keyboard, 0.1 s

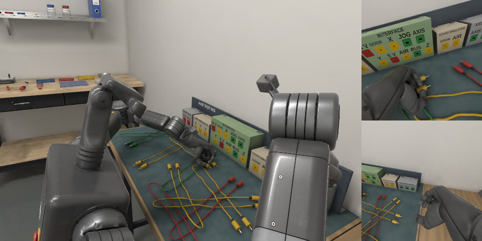R 221 260 399, -14 88 46, 95 0 30, 25, tips 15 27 124, 21 66 125, 4 67 125, -12 68 122, -28 69 109. L 126 526 853, 25 91 -32, -83 2 -56, 2, tips 18 -34 106, 19 -57 105, 6 -44 71, -10 -40 64, -21 -39 58. Base. Camera 531, 1 35 94, 100 -2 0

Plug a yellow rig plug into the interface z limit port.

L> x1 little 0 0 -1
